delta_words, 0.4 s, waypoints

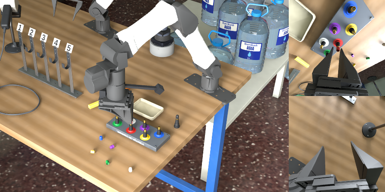R -320 904 1752, -21 84 -50, -97 -25 -1, 75. L -39 967 1174, -1 100 1, -12 1 -99, 20. Camera 1887, 0 60 80, 100 -1 0

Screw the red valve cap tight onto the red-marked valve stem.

R right 0 L right 1 up 1 near 1 ccw 48
